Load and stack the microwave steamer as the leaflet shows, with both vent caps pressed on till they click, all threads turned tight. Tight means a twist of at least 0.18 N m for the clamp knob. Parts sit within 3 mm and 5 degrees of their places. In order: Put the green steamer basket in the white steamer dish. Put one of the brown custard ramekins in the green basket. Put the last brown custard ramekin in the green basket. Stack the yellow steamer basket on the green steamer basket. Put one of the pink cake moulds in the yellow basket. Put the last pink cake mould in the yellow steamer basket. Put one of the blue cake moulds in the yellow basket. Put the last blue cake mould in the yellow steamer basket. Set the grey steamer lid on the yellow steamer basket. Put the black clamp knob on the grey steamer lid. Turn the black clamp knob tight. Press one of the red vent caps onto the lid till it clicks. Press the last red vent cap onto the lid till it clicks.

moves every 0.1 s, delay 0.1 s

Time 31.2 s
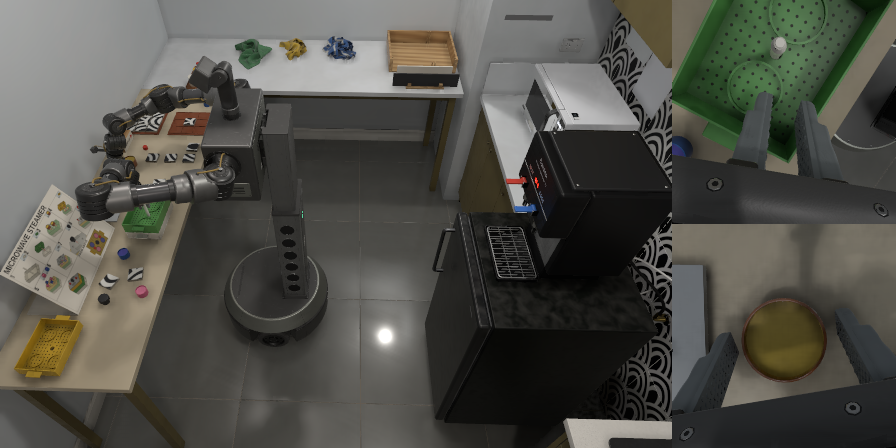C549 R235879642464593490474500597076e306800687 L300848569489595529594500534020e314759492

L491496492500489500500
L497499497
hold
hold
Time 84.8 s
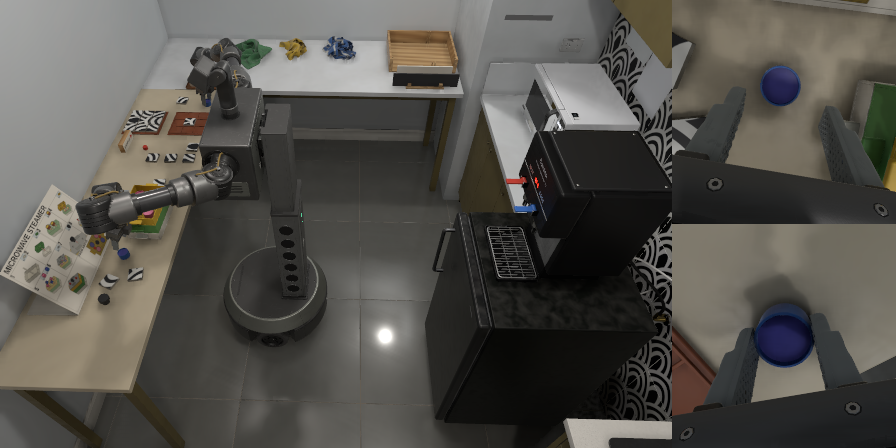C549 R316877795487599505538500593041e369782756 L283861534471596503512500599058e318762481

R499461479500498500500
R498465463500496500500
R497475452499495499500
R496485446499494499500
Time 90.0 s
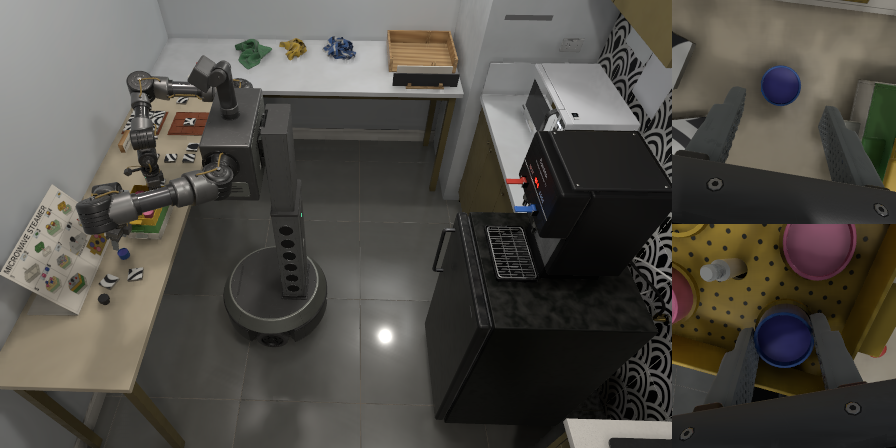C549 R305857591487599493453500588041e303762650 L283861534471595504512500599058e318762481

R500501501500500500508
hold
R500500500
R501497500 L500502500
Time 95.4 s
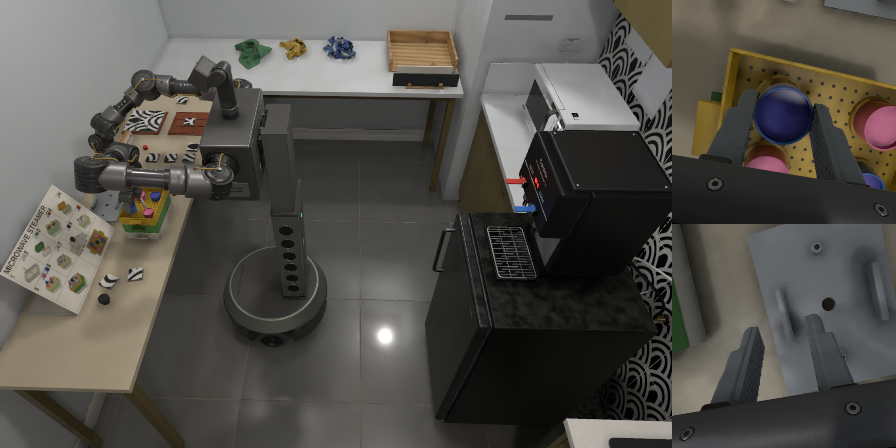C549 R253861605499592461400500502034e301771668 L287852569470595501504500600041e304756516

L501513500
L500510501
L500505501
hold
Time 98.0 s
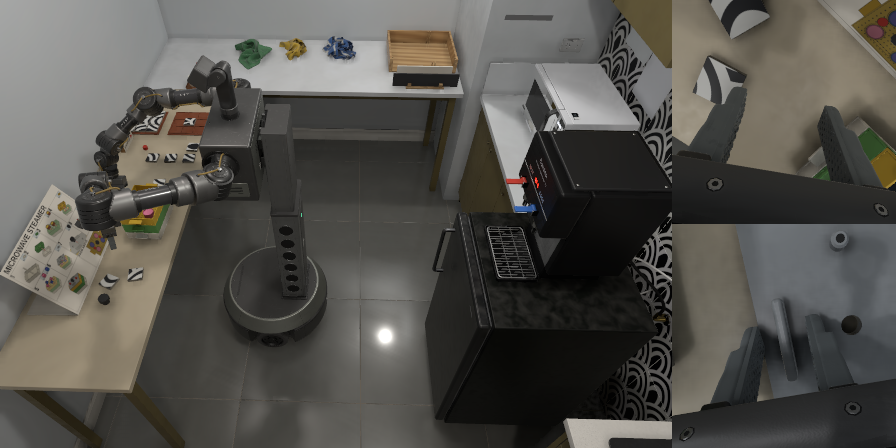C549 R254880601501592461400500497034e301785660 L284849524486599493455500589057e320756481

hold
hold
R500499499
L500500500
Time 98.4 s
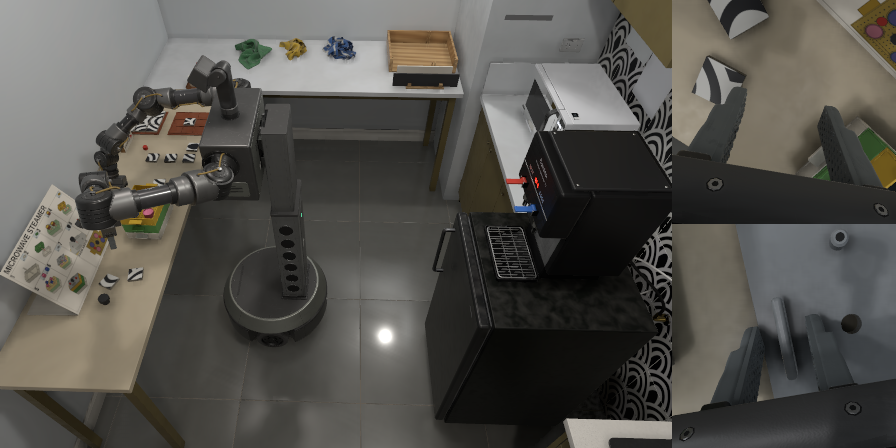C549 R254880601501592461400500497034e301785660 L284849524486599493455500589057e320756481

hold
R500500500
L500500500
R500500500500500500466
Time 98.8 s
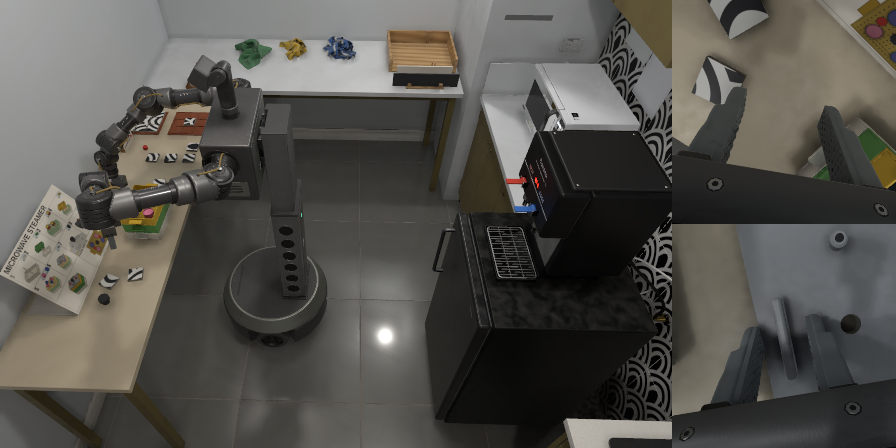C549 R253879601501592461400500497034e301785660 L284849524486599493455500589057e320756481

hold
hold
hold
hold
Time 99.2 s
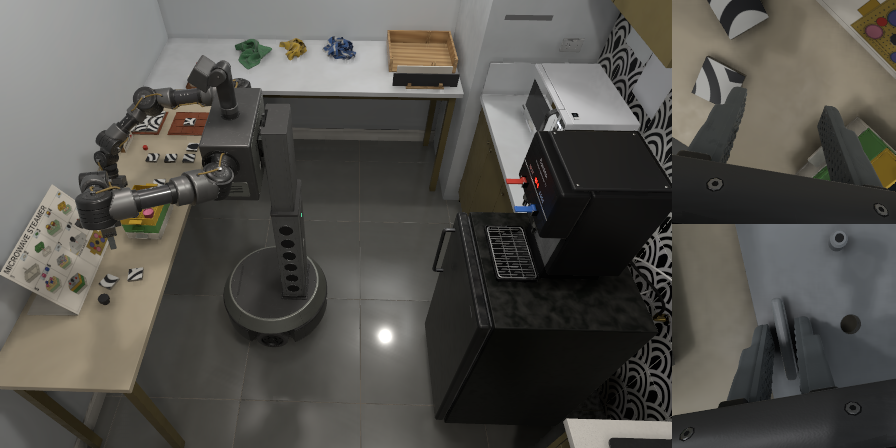C549 R253879601501592461400500497008e301785660 L284849524486599493455500589057e320756481

hold
R500497500 L500500498500499500500
R500484500 L499502484501494499500e506500493
R500467500 L498504469501489498500
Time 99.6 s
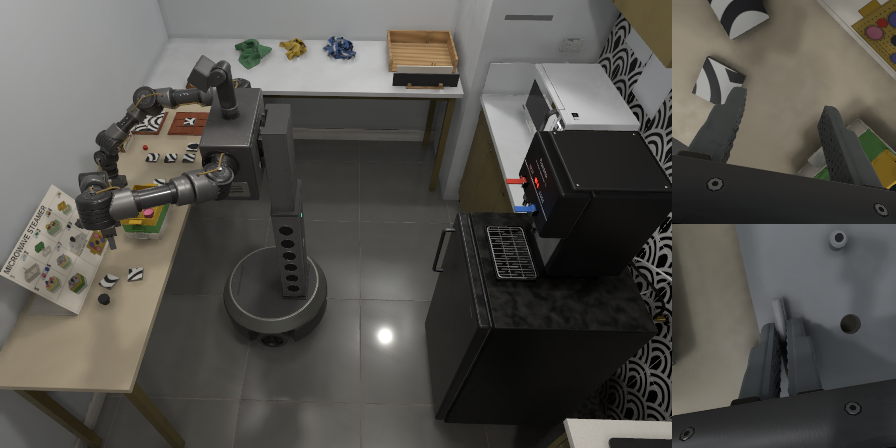C549 R253877601501592461400500497007e301783661 L283849522487599493452500588057e321756479

R500454499 L497504461502485497500
R501448499 L497505458502483497500
R501447500 L497505459503482497500
R500446501 L497505461503482497500
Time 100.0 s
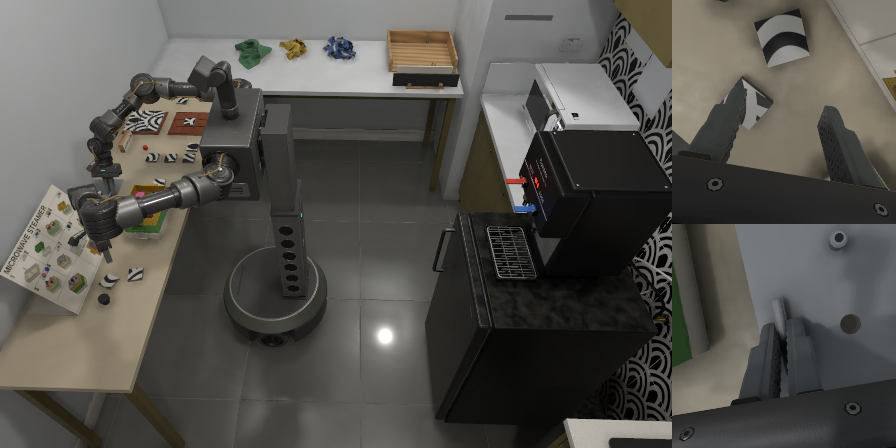C549 R253856601501592461400500497007e301768665 L282852504493600494433500574057e328759470

R500447500500501500500 L497504463502482497500
R501446500 L497505462502482498500e511505488
R502447501500501500500 L497508462503482498500e510506489
R504446502500502500500 L496511462503482498500e509508490
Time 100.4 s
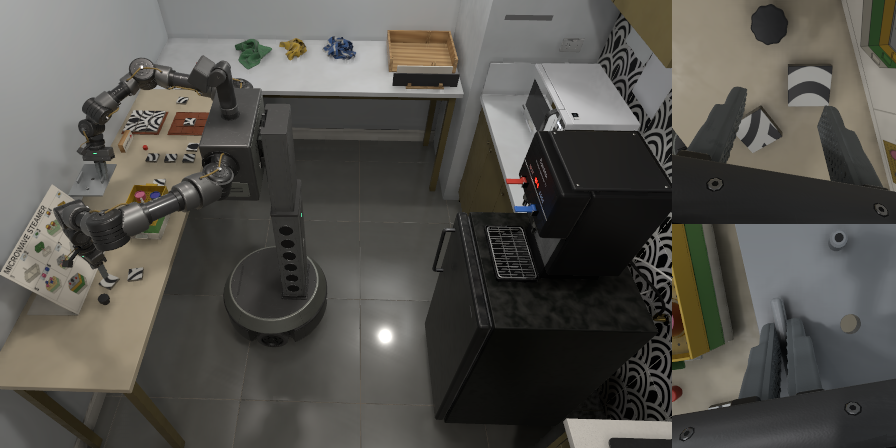C549 R254834601500592461400500499007e304754667 L281854488498600497416500554057e333762465

R509448503 L497516469503485499500
R516452504500501500500 L498519480502489499500
R526457504500501499500 L500514490501493499500
R535466502500502499500
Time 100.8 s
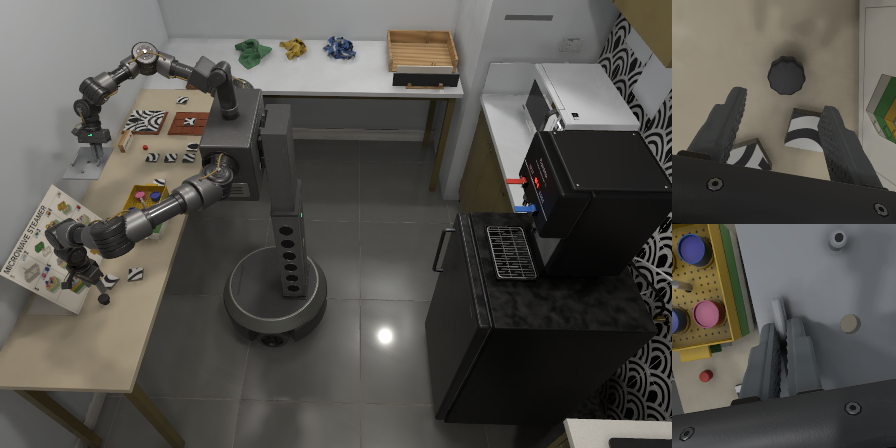C549 R260813602500592461400500501007e309740673 L280861478501600501407500538057e334767463

R540481491 L500499501
R543495479
R542507469500500500500
R538513465
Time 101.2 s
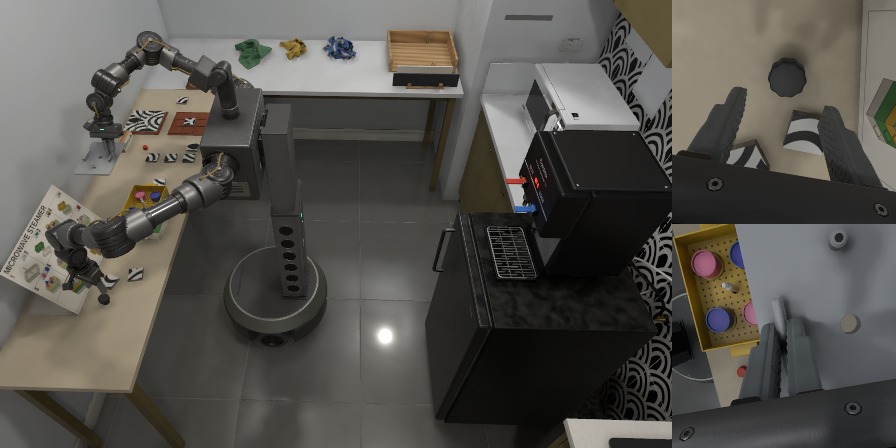C549 R278809595499592461400500503007e312736676 L280861479500600500407500538057e334767463

R537517464
R536518465e495505478
R535522468
R531528471
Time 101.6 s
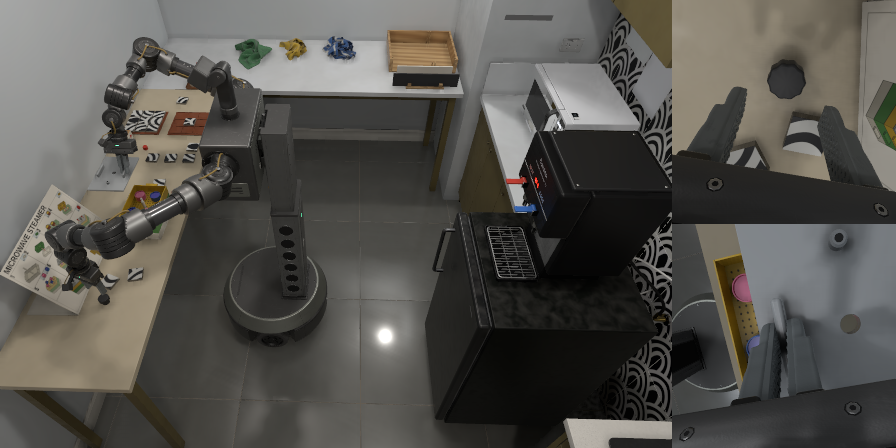C549 R293818581499592461400500503007e309739667 L280861479500600500407500538057e334767463

R524536477
R515541485
R508539493
R504532498
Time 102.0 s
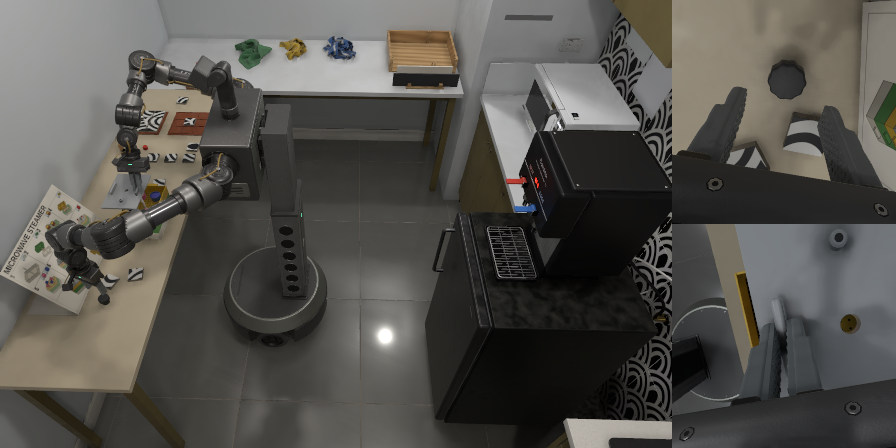C549 R301834573499592461400501503007e305749659 L280861478500600500407500538057e334767463

R501518501
hold
hold
hold
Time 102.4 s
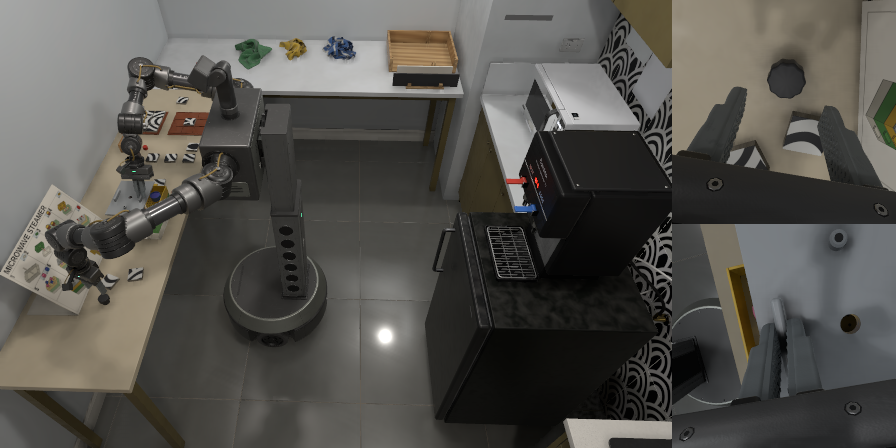C549 R301839573499592461400500503007e304753659 L280861479500600500407500538057e334767463

hold
hold
R500499501 L500499501
R500499501
L501499501
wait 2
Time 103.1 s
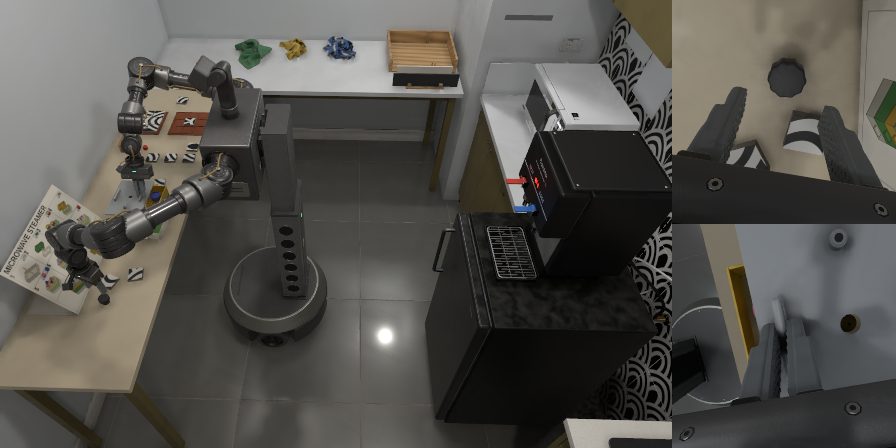C549 R301838574499592461400501503007e304753659 L280861479500600500407500538057e334767463

R508501505
R515503510500501501500
R518506512 L500499501
R518510511500500500500
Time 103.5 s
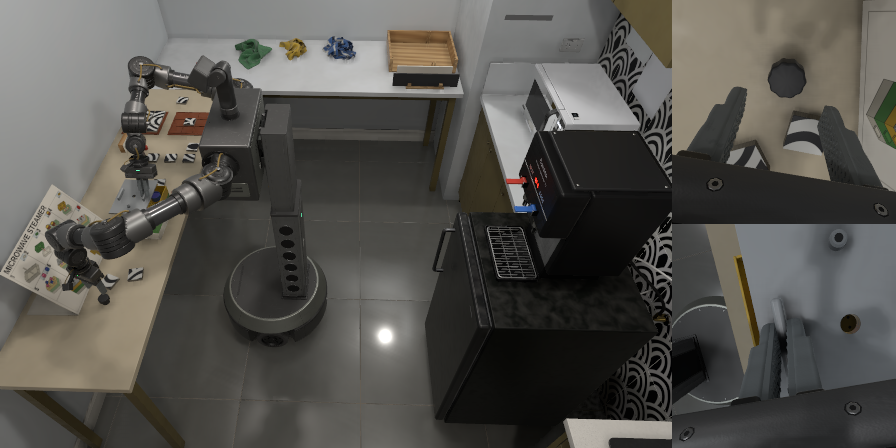C549 R306840577498592461400500504007e304753662 L280861479500600500407500538057e334767463

R511515507
R504516503e498509499
R500510500e499505498
Re500501498
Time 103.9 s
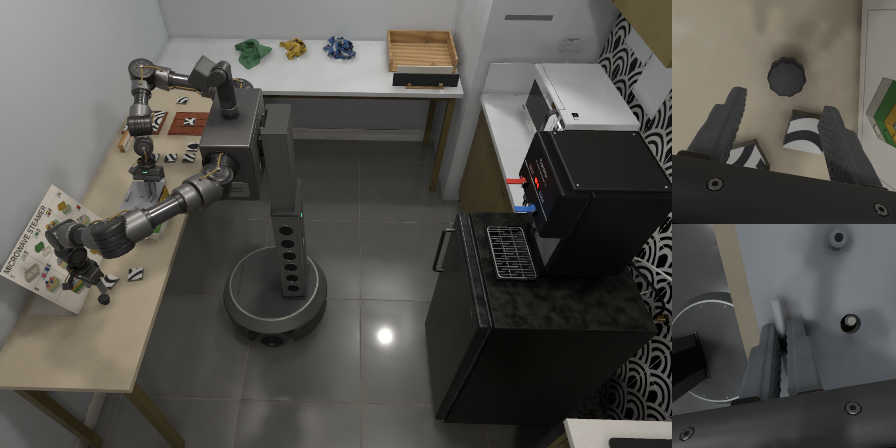C549 R308846579499592461400500504007e303756662 L280861479500600500407500538057e334767463

hold
hold
R500501501
R500503500
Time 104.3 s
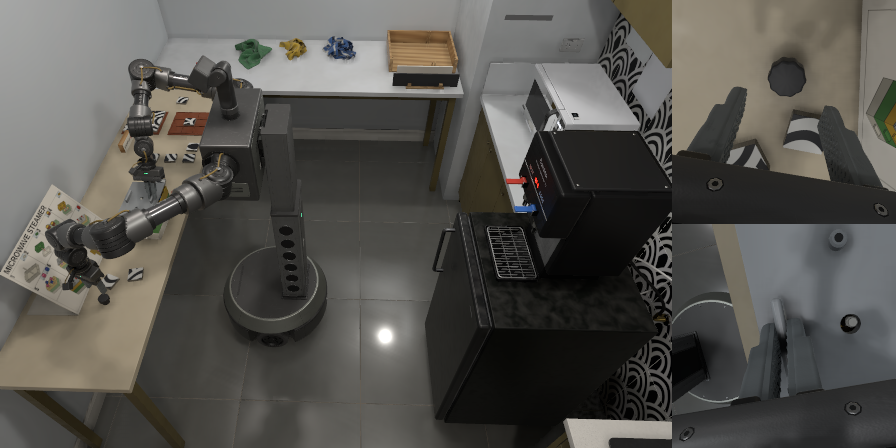C549 R309846579499592461400500504007e303757662 L280861479500600500407500538057e334767463

R500504500
R500504500
R500505500
R501505500
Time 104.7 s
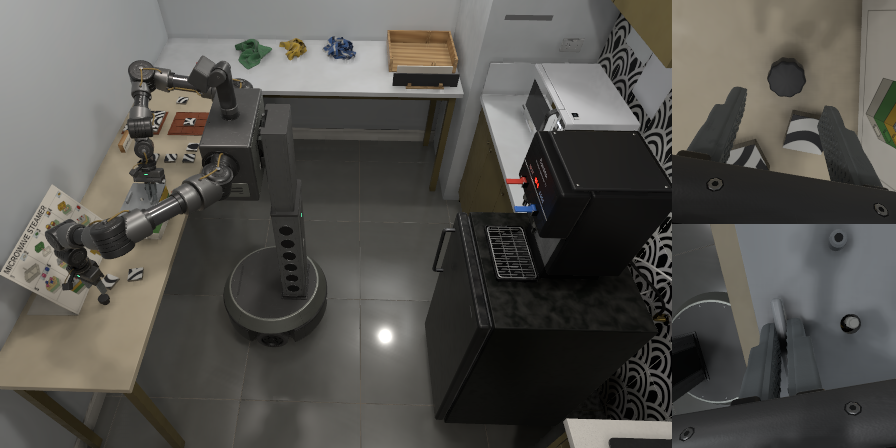C549 R308848578499592461400500504007e303758662 L280861479500600500407500538057e334767463

hold
hold
R500500501
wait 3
R500500500500500500517
hold
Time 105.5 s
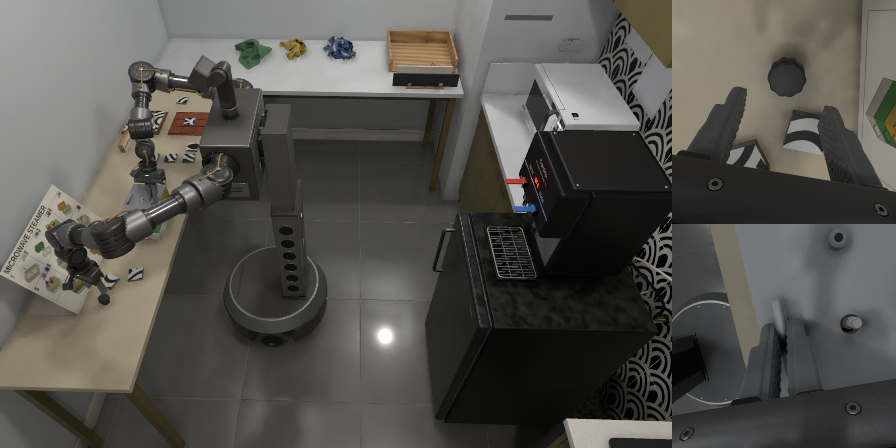C549 R309849579499592461400500503007e303759662 L280861479500600500407500538057e334767463

hold
hold
R499492503 L500507500
R498477507 L499519501
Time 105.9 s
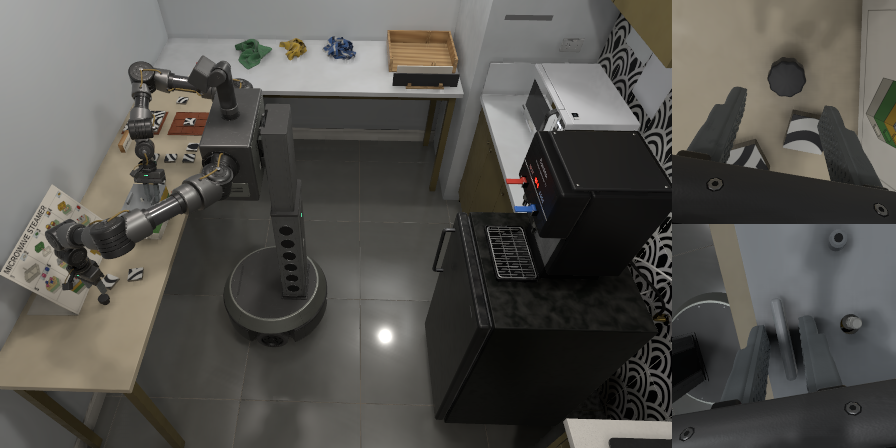C549 R309849579499592461400500503024e303758662 L280861479500600500407500538057e333767463

R493473518500504500500 L499530502
R486483535500509500500 L499534502
R481496548500514500500e506494544 L499531501
R479504553501517499500e507497545 L499525502
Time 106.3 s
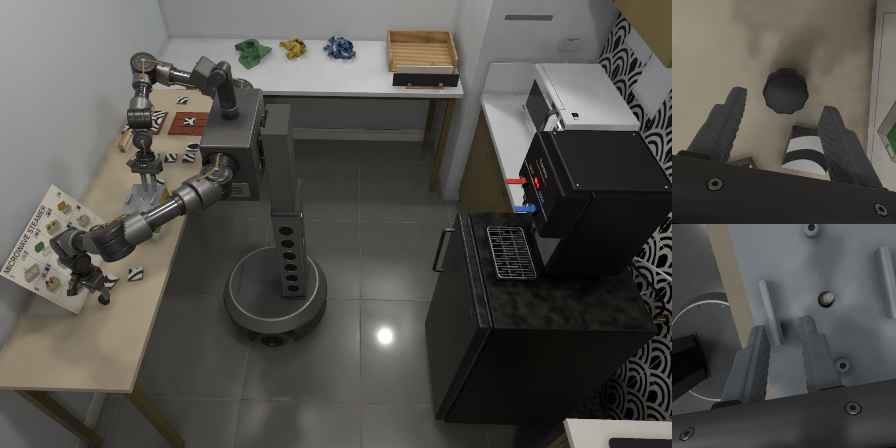C549 R304840589495592461401500512024e305752676 L280874479501600500407500537057e330775465

R480507552501518499516 L500517501
R481507548501518500500 L501507500500500501500
R482507545501519500500 L501501499
R482507545501519500500
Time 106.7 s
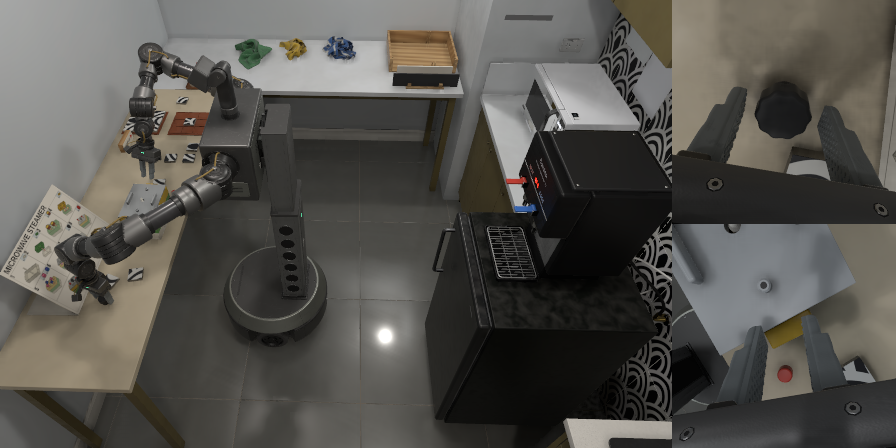C549 R295843610486592465407500538040e308754693 L279880480500600500407500538057e330777465

R486506535501515500500
R493503517500507500500
hold
hold
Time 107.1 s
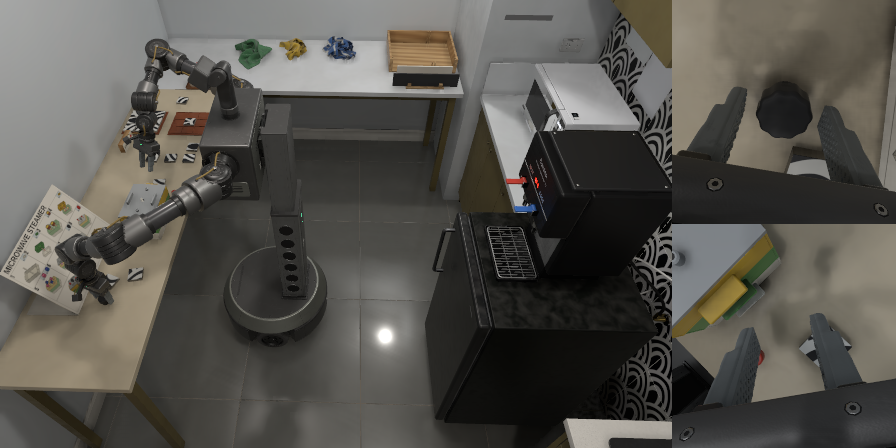C549 R290845622480593468415500553040e311755700 L279879480500600500407500538057e330777465

hold
hold
L500499501500500500479
hold
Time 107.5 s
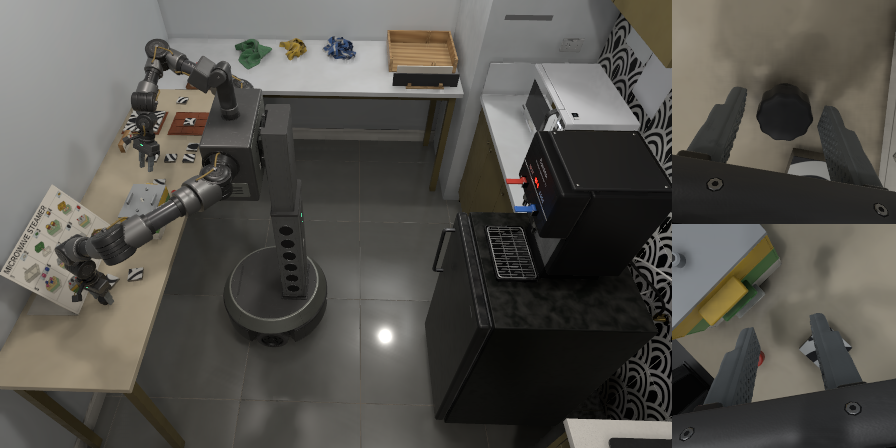C549 R290845622480593468415500553040e310755700 L280879479500600500407500538057e330777465

L500500500
hold
hold
hold
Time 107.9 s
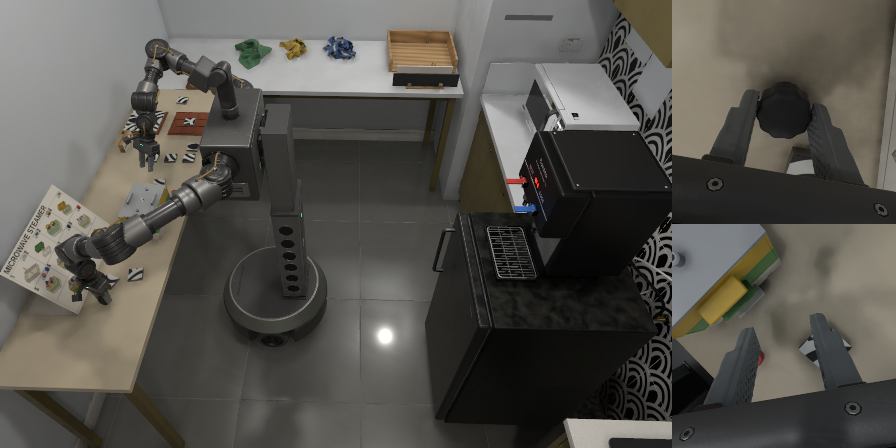C549 R290845622480593468415500553040e310755700 L279879480500600500407500538039e330777465

R499500503500501500500 L500498500499500500496
R494502517500505500500 L500484502
R488505532500510500500e510501522 L501469506
R484506544500515500500 L503460517
R482506549501518500500 L506460529500499500500e501476502
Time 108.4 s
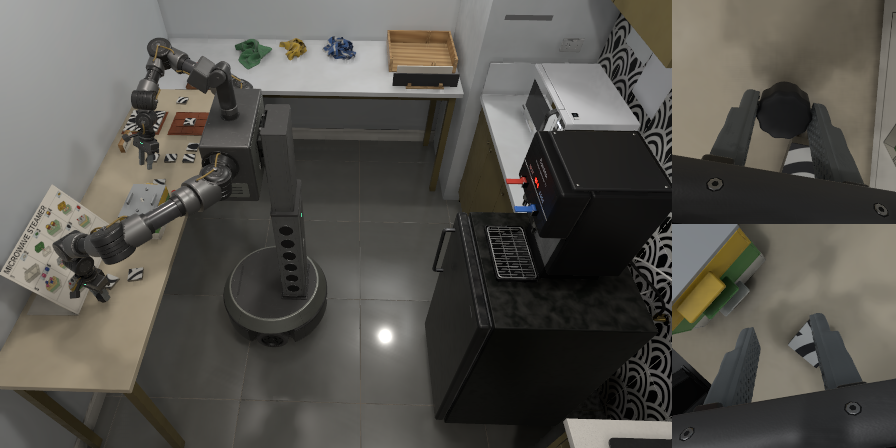C549 R287846630477593470421500561040e314756708 L280871481499600500407500537038e332772464

R481508550501519499500 L507466539
R482507546500519499500 L508475544501499499500
R483507544500519499500 L509481547501498499500
R483506543501519500500 L509483549
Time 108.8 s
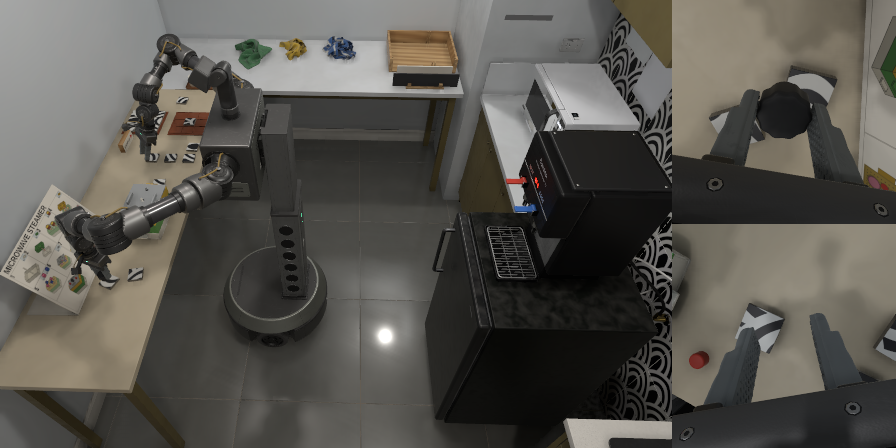C549 R279849651471593478441501581040e320759719 L283858498500600500407500536038e329765468

R484506542501519500500e511503515 L509484550500499500500e484488519
R485506542501518500500e510502513 L509484550500498500500e483487523
R484506543501519500500e509503512 L509484550e483486525
R484506543500519500500e509505511 L509484549501498499500e483479530
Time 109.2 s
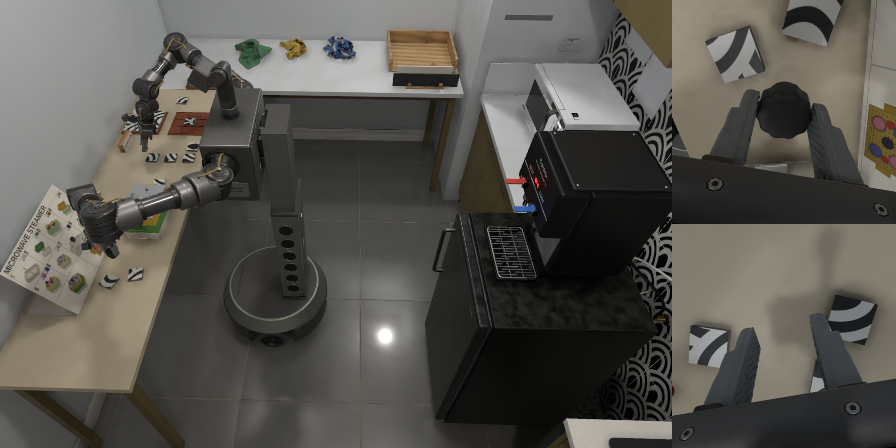C549 R272852669467593488466500594040e324761725 L286851519499600500406499533038e322759477

R484507544500519499500 L509483549e484478532
R484507545500519499500 L509483549500498500500e484483533
R483509546500518500500 L509484549500498500500e485487533
R483513545501517500500 L509484549e486486536
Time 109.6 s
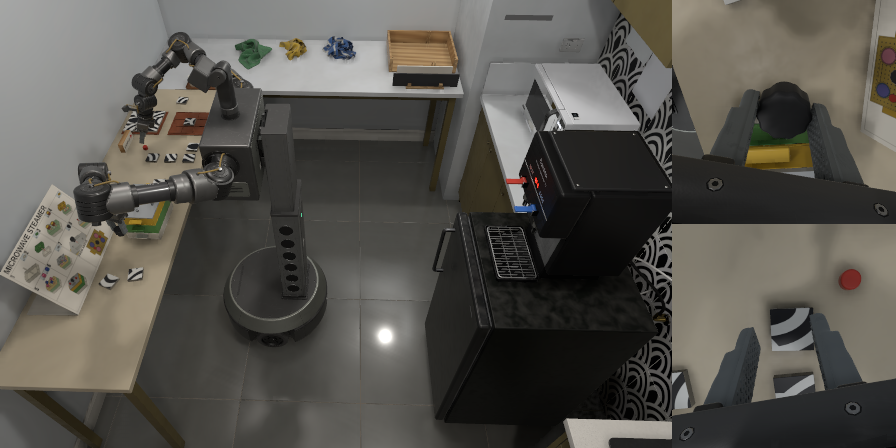C549 R264855688466594497493501600040e328763730 L290844540499600500405499531038e315751492

R486518535501514500500 L509483550500499500500
R489520522500511500500 L509483550501498500500
R494514510500506500500 L509484549e494480543
L509485549500498500500e496477546
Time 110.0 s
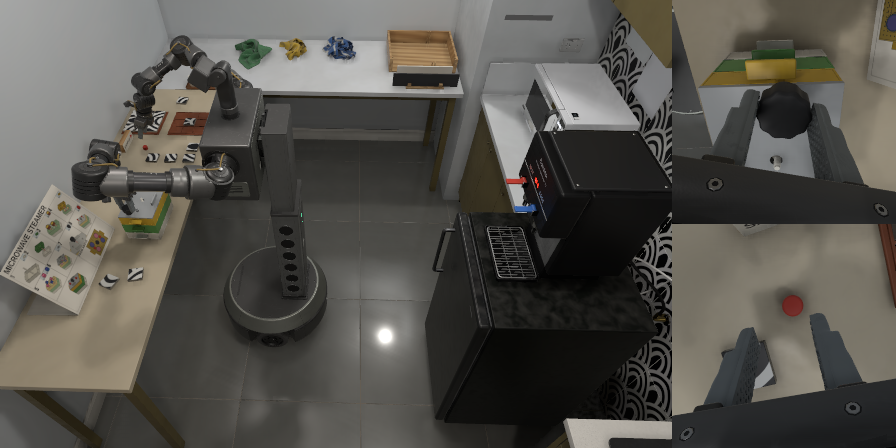C549 R259863701466594504512500599040e327769729 L293837562499600500404499528038e310745509

L510488548e496486545
L510495546501499500500e495497541
L506509533
L503519518
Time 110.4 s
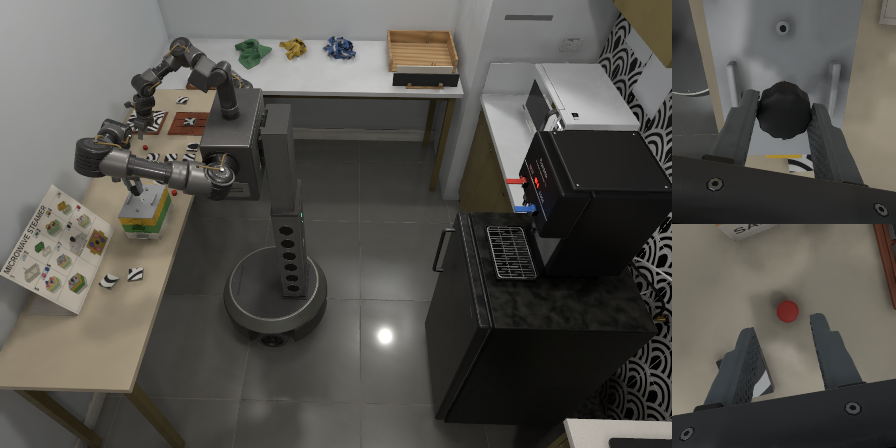C549 R259863701466594504513500599040e326769729 L297833582499600500404499527038e308742526

R500500499 L500516506
hold
hold
L501499500
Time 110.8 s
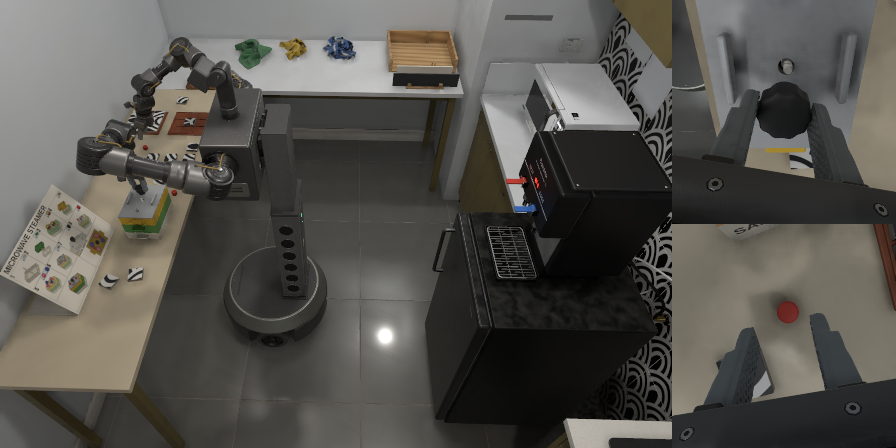C549 R258863701466594504513500599040e327769729 L297838584500600501404499527038e306745528

hold
hold
hold
R500500499 L500500499
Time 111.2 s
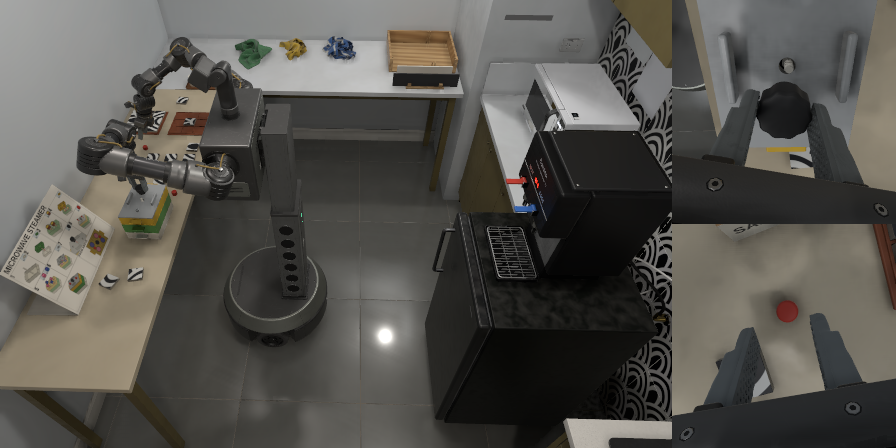C549 R258863701466594504513500599040e327769729 L297838584499600501404499527038e306745528

R500500499
hold
hold
L498501494
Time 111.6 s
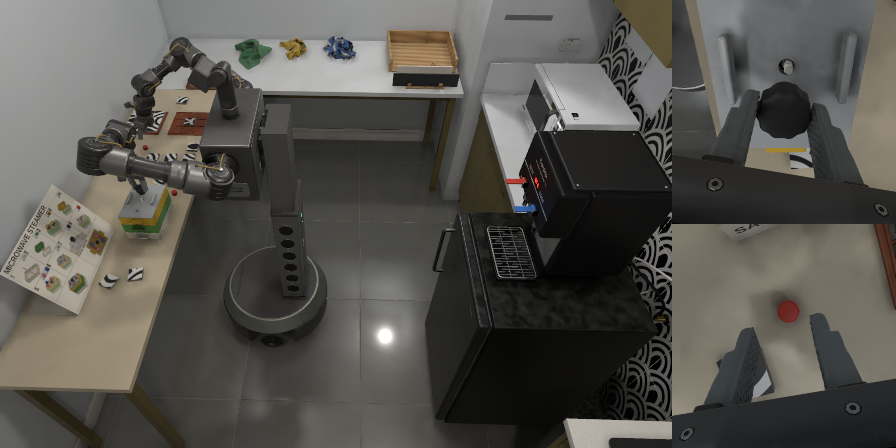C549 R258863701466594504513500599040e326769729 L297838584499600501404499527038e306745528

R500500500 L496503488
L497507488
L499509492
L500509497
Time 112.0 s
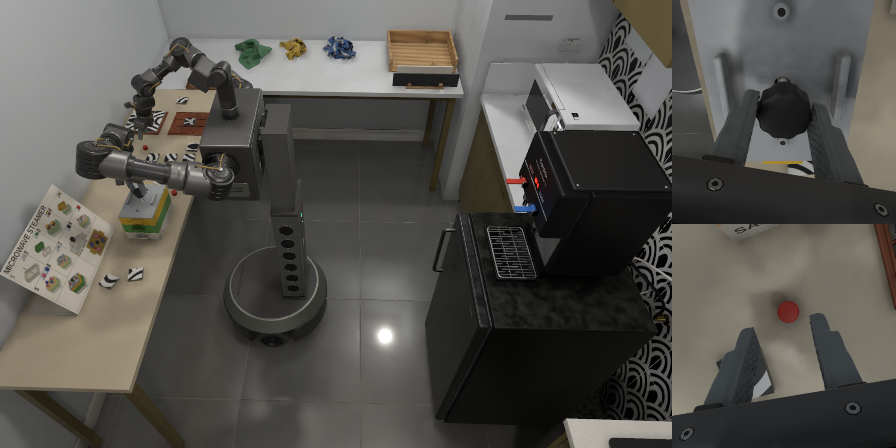C549 R258863701466594504513500599040e326769729 L296841580499600501404499527038e306747524

L500507500499500500500
L500504501
hold
hold
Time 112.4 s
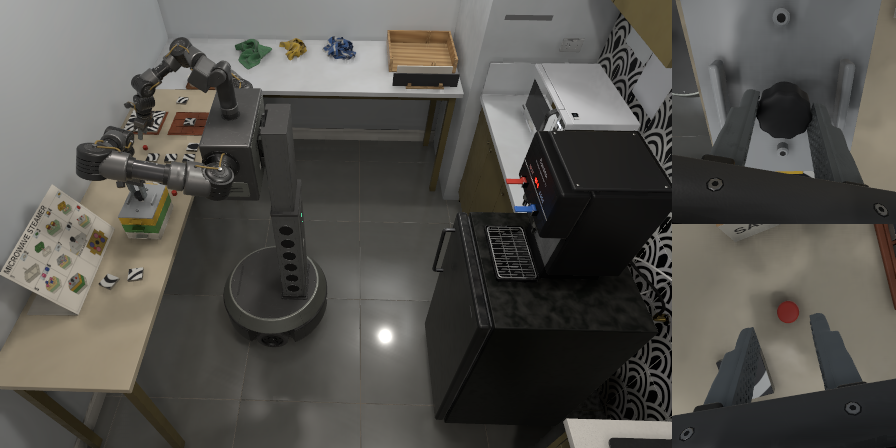C549 R258863701466594504513500599040e326769729 L296843580499600500404500527038e305748525

hold
hold
L500502500
L500504500
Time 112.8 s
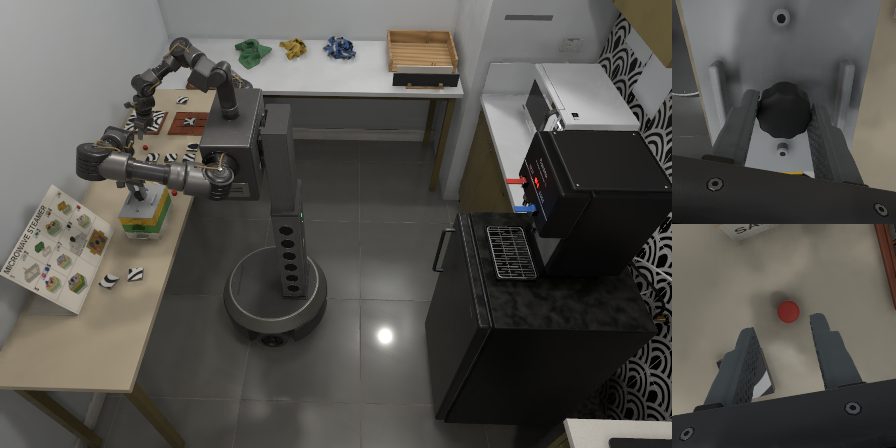C549 R258863701466594504513500599040e326769729 L296843580499600500404499527038e305749525

L500505500
L500504500500503500505
L500502500500522500500
L500502500500542500500e502493502
